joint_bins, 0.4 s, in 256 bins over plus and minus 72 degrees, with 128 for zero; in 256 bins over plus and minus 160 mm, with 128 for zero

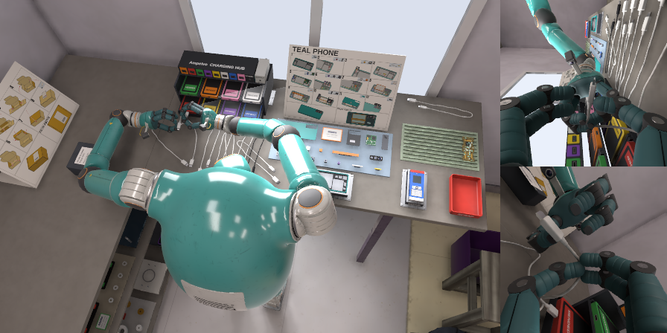R joints 83 -4 -109 43 67 44 53, 442 329 127, 6 100 8, 45 -9 89, 0, tips 0 -7 130, 12 4 131, -12 3 131. L joints 14 58 -8 76 -35 85 81, 395 322 134, 14 -99 -9, 0 9 -100, 22, tips 0 20 130, 12 -19 131, -12 -19 131. Torso joints 486. Base. Camera -354 -241 1348, 44 18 -88, 21 -97 -9

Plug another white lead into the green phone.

128 128 128 128 128 128 128 0 128 128 128 128 128 128 128 128 128 126 144 133 145 106 121 105 44 128 128 128 128 128 128 128 128 128 128 128 128 128
